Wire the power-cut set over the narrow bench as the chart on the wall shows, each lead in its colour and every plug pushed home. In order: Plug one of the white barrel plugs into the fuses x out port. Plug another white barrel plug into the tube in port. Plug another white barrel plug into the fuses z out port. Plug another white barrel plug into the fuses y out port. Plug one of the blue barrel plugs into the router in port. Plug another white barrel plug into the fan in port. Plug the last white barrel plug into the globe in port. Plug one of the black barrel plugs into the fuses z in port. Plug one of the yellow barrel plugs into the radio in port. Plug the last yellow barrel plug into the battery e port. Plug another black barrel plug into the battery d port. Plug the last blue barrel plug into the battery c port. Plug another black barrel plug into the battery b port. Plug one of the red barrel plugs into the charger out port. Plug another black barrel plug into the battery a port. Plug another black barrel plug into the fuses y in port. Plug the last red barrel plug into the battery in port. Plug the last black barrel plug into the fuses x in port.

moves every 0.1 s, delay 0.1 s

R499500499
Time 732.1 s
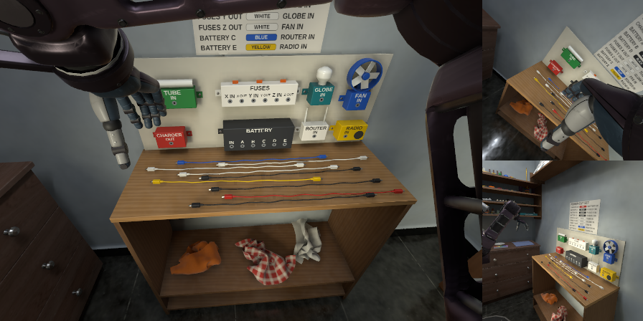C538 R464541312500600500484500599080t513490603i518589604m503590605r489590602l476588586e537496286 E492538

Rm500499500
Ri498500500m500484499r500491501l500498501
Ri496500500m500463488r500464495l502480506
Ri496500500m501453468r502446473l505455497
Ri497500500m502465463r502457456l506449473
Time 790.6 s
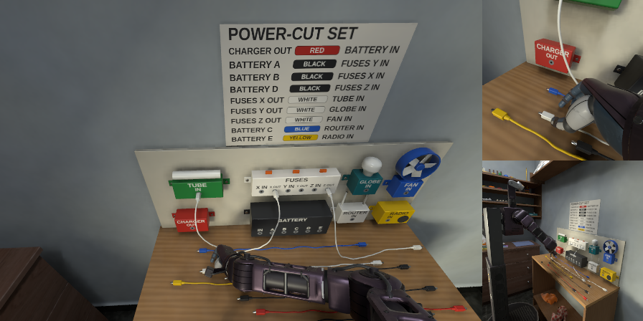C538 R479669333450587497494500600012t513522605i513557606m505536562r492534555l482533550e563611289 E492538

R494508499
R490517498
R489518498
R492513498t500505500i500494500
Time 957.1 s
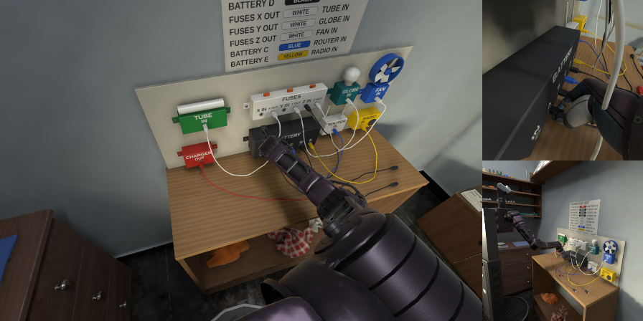C551 R531660388467584543593520530001t514529605i513548606m506537553r491536547l481535543e556609303 E463550

Rt502506498i501493497
Rt500502499i500497499
Rt500499500i500501500
Rt500497500i500503500
R500498498t500495500i499505500
R504490493t499493500i499508499m500501503r500499504l501498502e512496498
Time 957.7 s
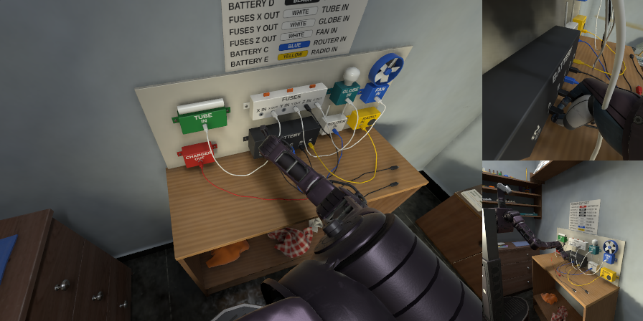C551 R531659388467584543593520530008t514524605i513553606m506537553r491536547l481535543e557609303 E463550

R508482485500499500500t499496500i499506500m500499504r500499503l500499502e524493493
R511476472500495500500i500503500m500499507r500498506l501499505
R513474460500491500500m499500504r500500503l500500503
R514475452500486500500m499501503r500500503
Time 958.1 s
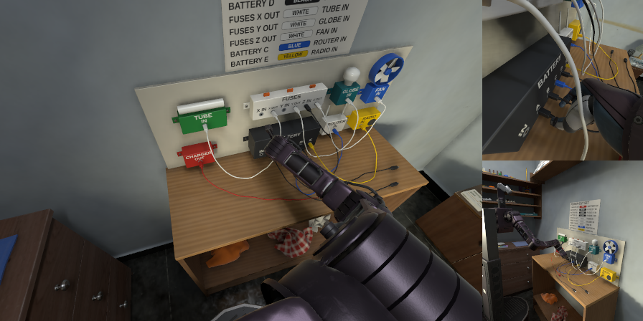C551 R536650376464584541590520538013t513521605i513557606m505537559r491535553l482534547e570606298 E463550

R514477450500484500500t499501500m500500502r500500502l500500501
R511481454499486500500m500500502l500500501e545472472
R509484460499489500500l500500501
R506488469500492500500m500500502r500500501l500500501
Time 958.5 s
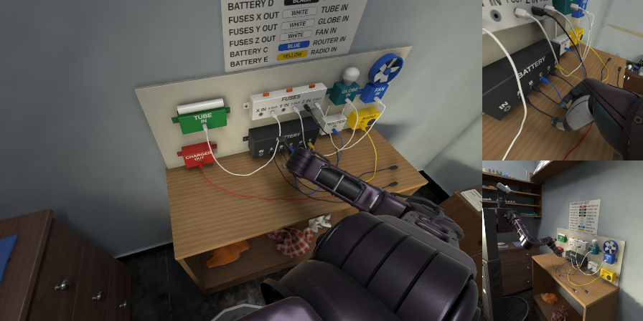C551 R541643359458584533582520553012t512522605i513557606m505537561r492534554l481534548e588596287 E463550

R505491476500494500500
R503495486
Rl501500501
hold
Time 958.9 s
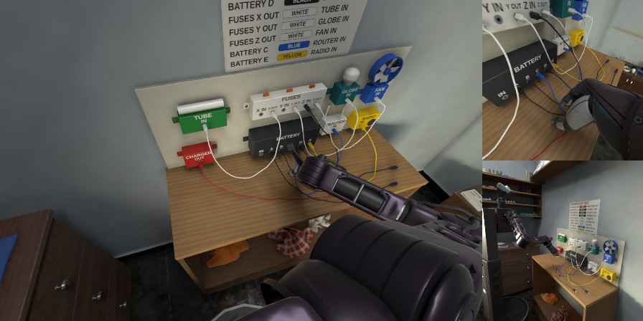C551 R542641354456584532580520556012t512522605i513557606m505537563r492534555l482533549e593593282 E463550

R498500500
Rl500499500
hold
hold
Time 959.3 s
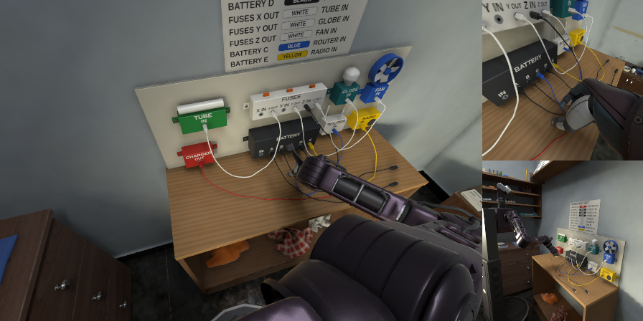C551 R542641354456584532580520556012t512522605i513557606m505537563r492534555l482533550e593593282 E463550

hold
hold
hold
hold
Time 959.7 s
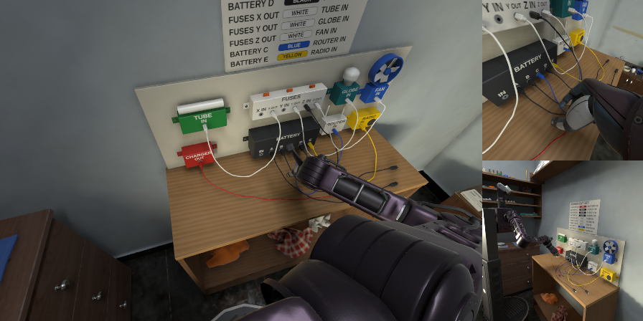C551 R542641354456584532580520556012t512522605i513557606m505537563r492534555l482533550e593593282 E463550

B499497497
B497488488
B494476476
B491464465
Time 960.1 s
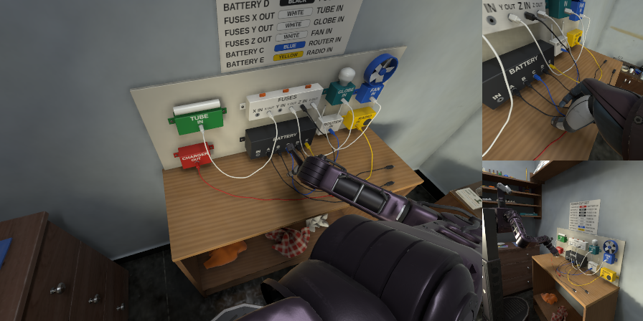C550 R543641354457584532580520556012t512522605i513557606m505537563r492534555l482533550e595593282 E463550

B488456456
R502500500 B486451451
B486450449
B487452452
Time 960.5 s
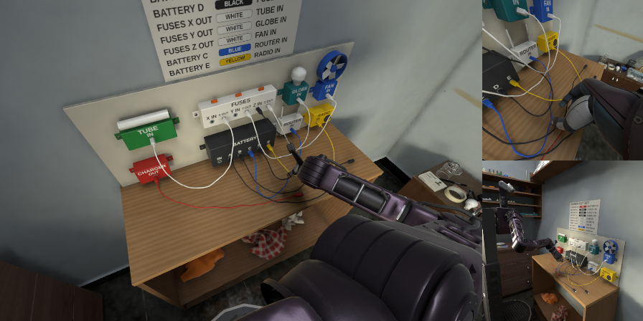C551 R542641354456584532580521556012t512522605i513557606m505537563r492534555l482533550e589593281 E463550

B489459458
B492468468
B495480480
hold
